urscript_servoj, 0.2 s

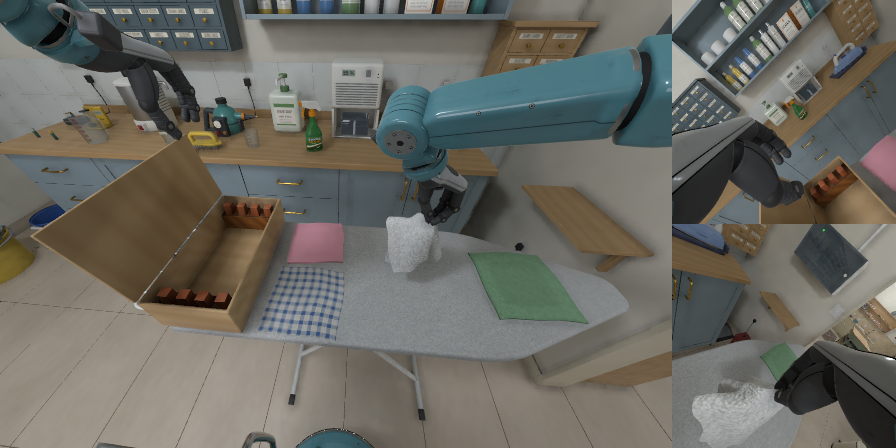R joints 123 15 -115 93 93 -102 140, 500 -148 1098, 0 0 -100, 31 -95 0, 0, tips 12 45 122, 17 57 126, 4 50 123. L joints 103 61 -57 112 71 -92 45, 502 302 1267, 20 -1 -98, -98 -1 -20, 36, tips 15 -21 124, 21 -72 126, 4 -72 125. Torso joints 337. Base. Head 6 43. Camera 140 8 1398, 73 7 -68, 10 -99 0
servoj([2.1470, 0.2611, -2.0064, 1.6164, 1.6235, -1.7838, 2.4507]) # right
rq_move(255) # right
set_thumb([0.012, 0.045, 0.122]) # right
set_index([0.017, 0.057, 0.126]) # right
set_middle([0.004, 0.050, 0.123]) # right
servoj([1.7979, 1.0733, -0.9958, 1.9588, 1.2396, -1.6144, 0.7907]) # left
rq_move(160) # left
set_thumb([0.015, -0.021, 0.124]) # left
set_index([0.021, -0.072, 0.126]) # left
set_middle([0.004, -0.072, 0.125]) # left
set_torso([0.337])
set_base([0.000, 0.000, 0.0000])
set_head([0.1007, 0.7516])

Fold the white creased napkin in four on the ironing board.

servoj([2.1482, 0.2632, -2.0036, 1.6160, 1.6234, -1.7816, 2.4451]) # right
set_thumb([0.018, 0.065, 0.113]) # right
set_index([0.020, 0.038, 0.118]) # right
set_middle([0.005, 0.046, 0.121]) # right
rq_move(159) # left
set_thumb([0.016, -0.022, 0.124]) # left
set_middle([0.004, -0.073, 0.125]) # left
